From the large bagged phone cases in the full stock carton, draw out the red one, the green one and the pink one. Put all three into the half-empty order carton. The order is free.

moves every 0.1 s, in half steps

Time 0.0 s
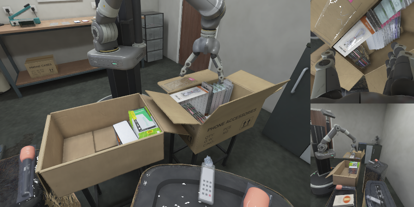C536 R551588427500600500596500472152t500408676i530590678m500590678r470590678e470474460

hold
Ri500503499r500503499
Ri500513494r500513494
Ri500520490r500520490
Ri500528483r500528483
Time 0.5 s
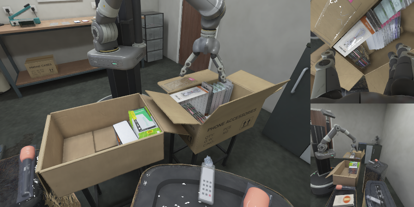C536 R551588427500600500596500472152t500408676i530606671m500590678r470606671e470474460

Ri500522485r500522485
Ri500512491r500512491
Ri500506495r500506495
Ri500503497r500503497
Rt500501500m500499500
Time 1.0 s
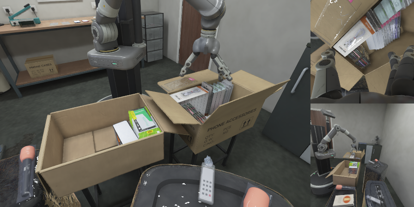C536 R551588427500600500596500472152t500407676i530622659m500590678r470622659e470474460

R498502491500494500500t500509500i500502498m500491500r500502498
R493506478500486500500t500512500m500488500
R489508462500476500500t500511499m500489499
R486510451500470500500t500509499m500490499
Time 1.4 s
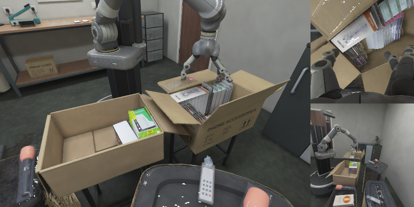C536 R550590421500600500599500486134t500420676i530622660m500577678r470622660e470475457

R485512447500466500500t500508500m500489500
R485514445500464500500t500507500m500488500
R485512445500464500500t500507500m500488500
R485512445500466500500t500507500m500488500
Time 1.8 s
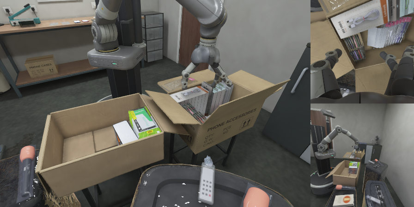C536 R546593408500600500599500514111t500428676i530622660m500563678r470622660e469478450

R485514447500466500500t500507500m500488500
R485514447500466500500t500508500m500488500
R488510451498470500500t500509500m500488500
R489508462498476500500t500509499m500488500
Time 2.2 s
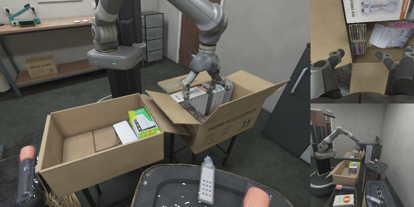C536 R543595398500600500594500535092t500435676i530622660m500550678r470622660e467482443

R493504478500484500500t500510499m500488500
R496502491t500510500m500488500
Rt500510500m500488500
Rt500510500m500495500
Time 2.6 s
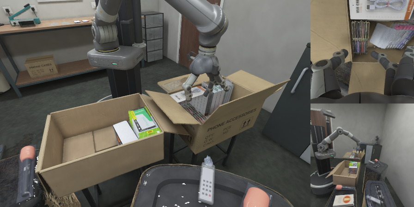C536 R543596395500600500591500542064t500447676i530622660m500534678r470622660e467484441

R500500500t500512500m500495500
Rt500512500m500497500
Rt500512500
Rt500512500
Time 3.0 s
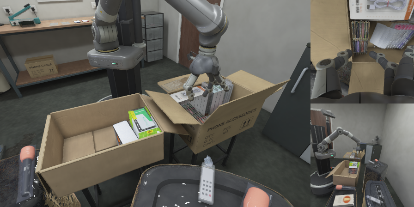C536 R543596395499600500591500542048t500460676i530622660m500531678r470622660e467484441

Rt500503500i500502498m500494499r500502498
Rt500501500i500503497m500499500r500503497
Rt500502499m500497499
Rt500510498i500501499m500490497r500501499
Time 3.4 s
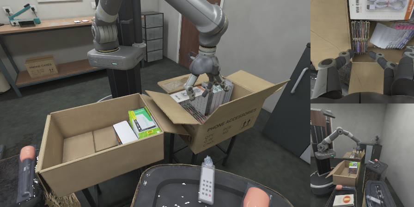C536 R543596395500600500591500542040t500464676i530621660m500528677r470621660e467484441

Rt500504500i500503497m500502500r500503497
Ri500505496r500505496
Rm500507502
R500500500i500504496r500504496
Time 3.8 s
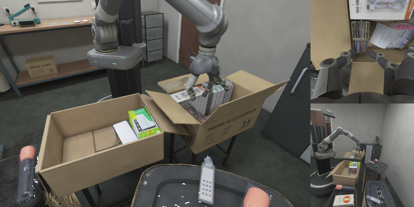C536 R543596395500600500591500542039t500467676i530624657m500529678r470624657e467484441

R507512496501500494500i500501499r500501499
R518532492505498487500
R523546489508498484500
R528550489509498482500
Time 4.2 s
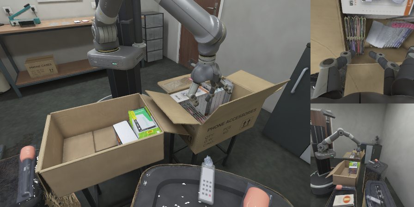C536 R546602394507600504590492542039t500467676i530625657m500530678r470625657e466487436

R528548489507498481500
R524544488506498483500
R515530491505498489500
R507512498
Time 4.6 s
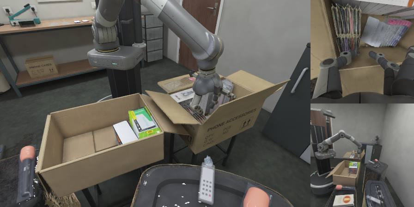C536 R552612392518598509588480543039t500467676i530625657m500530678r470625657e465495429

hold
hold
hold
hold
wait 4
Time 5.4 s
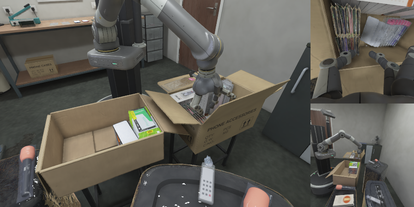C536 R552612392518598509588479543039t500467676i530625657m500530678r470625657e465495429

R500510502
R500520502
R500522502
R500516502500502502500
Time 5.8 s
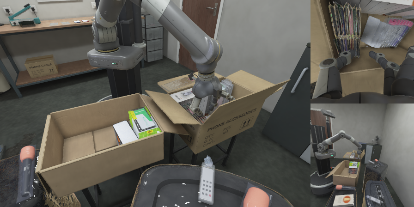C536 R552615392518598509588480543039t500467676i530625657m500530678r470625657e466496428

R501510502497502503500
R503508503497500505500
R505510503495498511500
R505512503492500514500
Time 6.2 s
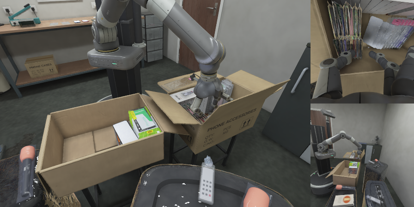C536 R553617392512599506589487543038t500468676i530625657m500530678r470625657e470497430

R507514506491500518500
R509512504488500522500
R511514505488500522500
R509512504489500518500
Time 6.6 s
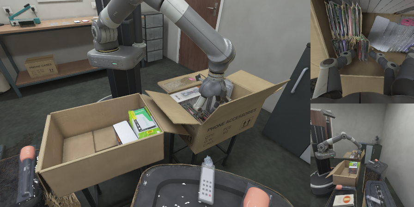C536 R554621393496600498590504543039t500468676i530625657m500530678r470625657e481501435

R507514504492500516500
R509516504493500513500
R509520504493500511500
R507518504495500511500
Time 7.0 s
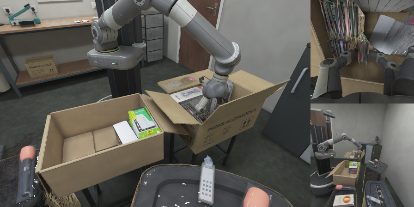C536 R556624394486599493589515543039t500468676i530625657m500530678r470625657e488506439

R507518506495500511500
R509516504496500509500
R504510501497500505500
hold
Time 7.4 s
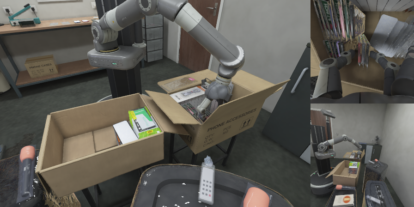C536 R557627395481598491588521542039t500468676i530625657m500530678r470625657e494511441

hold
Rt500504500m500496500
Rt500505500m500495500
Rm500495500
Rt500501500m500498500
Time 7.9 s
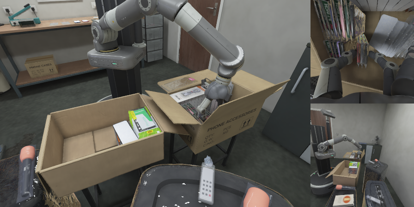C536 R557627395481598491588521542031t500472676i530625657m500526678r470625657e494511441

Rt500504499i500498502m500494498r500498502
Rt500507498i500494505m500488496r500494505
Rt500511497i500493506m500482494r500493506
Rt500511497i500493506r500493506
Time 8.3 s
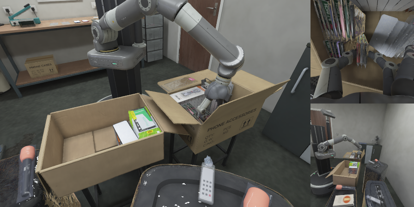C536 R557627395481598491588521542028t500473675i530620661m500524677r470620661e494511441

Rt500511497i500492506r500492506
Ri500492506r500492506
Ri500492506r500492506
Rt500510497i500492505m500485495r500492505
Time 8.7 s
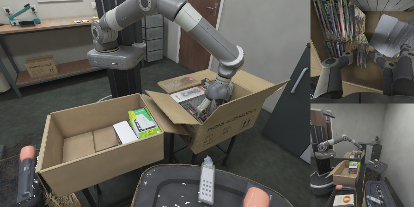C536 R557627395481598491588521542027t500473675i530611668m500524677r470611668e494511441

Ri500494504r500494504
R500496500504500493500i500497502m500486496r500497502
R500492498508500486500i500497502r500497502
R498492493509500480500t500509497i500498501r500498501
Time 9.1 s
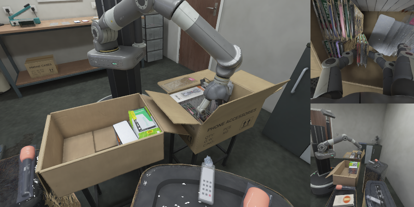C536 R557626394488599494589513543027t500474675i530605672m500524678r470605672e491509439

R500492492510500476500i500499500r500499500
R500494492512500476500t500508498i500499500m500487496r500499500
R500498494511500480500i500498501r500498501
Rt500507498i500496502m500488496r500496502
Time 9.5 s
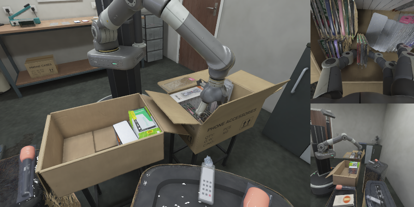C536 R557626393502600501590497543028t500474675i530603673m500525678r470603673e481505432

R498500500501500496500t500505498m500491497
R501502502500500500500t500502499i500501500m500497499r500501500
R500500500500500502500t500499500i500503499m500501500r500503499
R502500500t500498500m500502500
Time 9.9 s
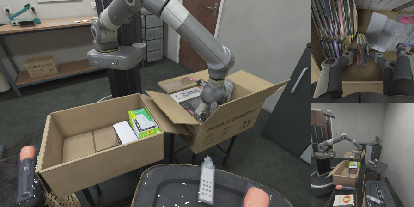C536 R558626393503600501590496543030t500473675i530603673m500526678r470603673e481505432

R500498500t500496500m500503500
R498490500500500502500
R498480500i500501499r500501499
R498472500i500507495m500501500r500507495
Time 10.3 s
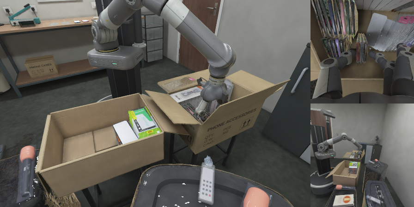C536 R557623393502600501590497543036t500469675i530604673m500529678r470604673e481504433

R496470499500500498500i500508494r500508494
R496468499501500496500i500512492r500512492
R495470497503500495500t500503501i500516487m500495500r500516487
R489478493504500491500t500511501m500488500
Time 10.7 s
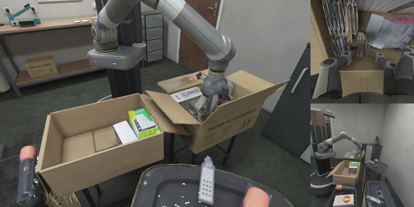C536 R557616392506600503590494543033t500470676i530620662m500527678r470620662e478500433

R484488492507500489500m500488500
R482492489507500489500t500512500m500488500
R484494490505500489500t500503499i500505496m500496499r500505496
R489498493504500493500t500507498i500503498m500490497r500503498
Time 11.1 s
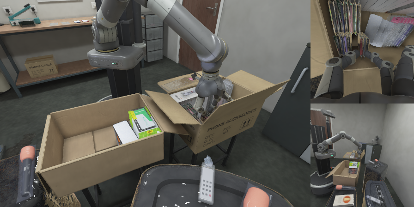C536 R553615390514599506589485543011t500481676i530620661m500515678r470620661e470497430

Rt500501499i500505496m500498499r500505496
Rt500505499i500502498m500493498r500502498
Rt500501501i500502498m500502502r500502498
Rt500501500m500498500
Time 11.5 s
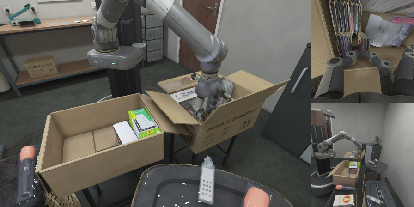C536 R553615390514599507589484543003t500484675i530622660m500511677r470622660e469498429

Rt500506498i500499501m500492497r500499501
Rt500501501i500504496m500502501r500504496
Rt500500501i500504496r500504496
Rm500505502
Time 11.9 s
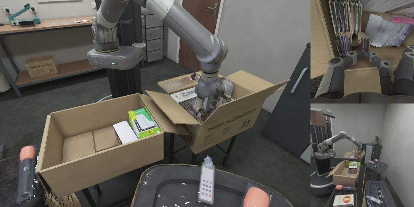C536 R553615390514599507589484543002t500486676i530622660m500510678r470622660e469498429

Ri500504496r500504496
Ri500503497r500503497
R500506502
R498512501
R498514500i500503497r500503497
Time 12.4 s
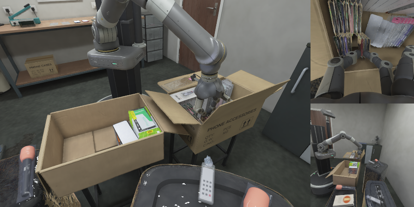C536 R553617390514599507589484543004t500485676i530620661m500512678r470620661e469498429

R499510498
R498508500
R498506500i500503497r500503497
R498506500
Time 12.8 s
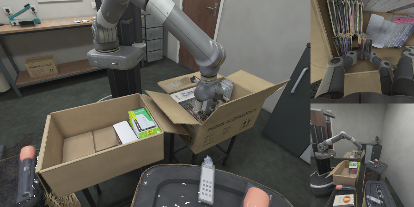C536 R552618390514599507589484543004t500485676i530619662m500512678r470619662e470499428

R496508499i500503497r500503497
R496508499i500506495r500506495
R497508497
R497508497i500505496r500505496
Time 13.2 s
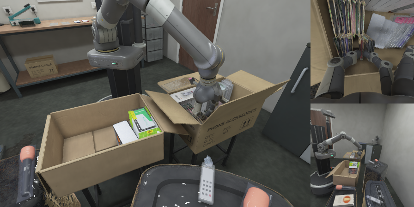C536 R552620390514599507589484543004t500485676i530622660m500512678r470622660e470500427

R496508499i500503497r500503497
hold
hold
Rt500503501m500496500
Rt500504501m500495500
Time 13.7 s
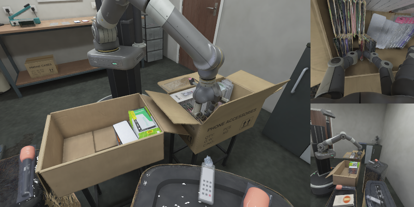C536 R552621390514599507589484543001t500487675i530624657m500512678r470624657e470500427

Rm500495500
Rt500502499i500499501m500495498r500499501
Rt500505496i500494505m500489494r500494505
Rt500509495i500493506m500483491r500493506
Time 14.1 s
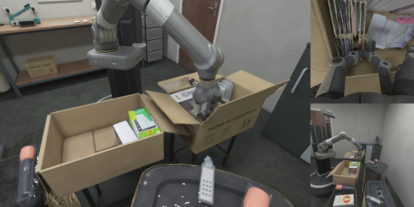C536 R551621390514599507589484543000t500489676i530623658m500509678r470623658e470500427

Rt500510495i500492506r500492506
Ri500492506m500484493r500492506
R500494500i500492506r500492506
R500490500t500510496i500492505r500492505
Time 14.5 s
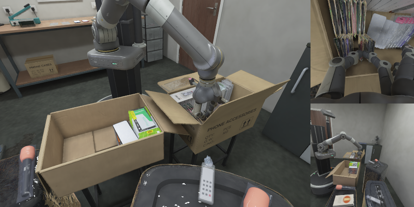C536 R551621390514599507589484543000t500490675i530612667m500508678r470612667e469500427

R500486500i500492505r500492505
R500484498i500492505r500492505
R500472498i500492505m500484492r500492505
R500456498i500492505r500492505
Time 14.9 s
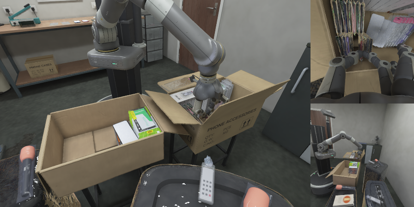C536 R551616389514599507589484543000t500490675i530602673m500508678r470602673e469498428

R500440500i500493503r500493503
R498430500
R499414498
R498400500i500498501r500498501
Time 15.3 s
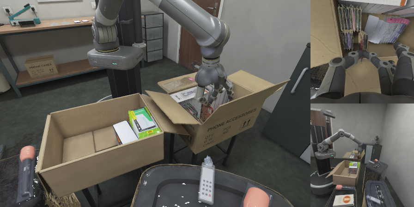C536 R551599389514599507589484543000t500490675i530596675m500508678r470596675e465491432

R500396500
R500402500
R498420500
R498440500
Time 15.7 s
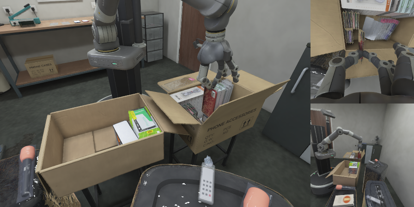C536 R551579389514599507589484543000t500490675i530595676m500508678r470595676e462484437

R500468500
hold
hold
hold
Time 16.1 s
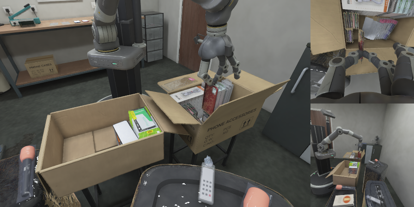C536 R551576389514599507589484543000t500490675i530595676m500508678r470595676e462483438

R490478498498504500500
R479454495499508498500
R469430492499512496500
R462420488499514496500
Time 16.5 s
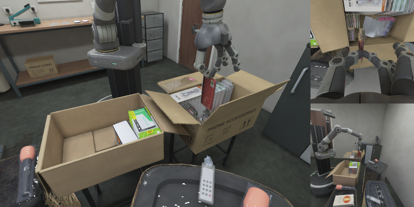C536 R546565387517598505591483537000t500490675i530595676m500508678r470595676e458479441

R454414488499518496500
R445416488497522495500
R432432483498526493500
R423452480498530491500
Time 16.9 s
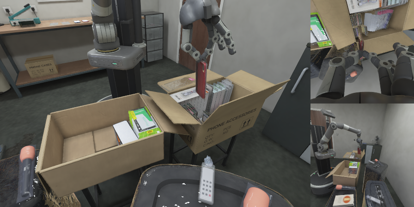C536 R533549384522597499596478520000t500490675i530595676m500508678r470595676e447469450

R417476479498534491500
R416492481498534493500
R416502481498532493500
R416504481496532491500
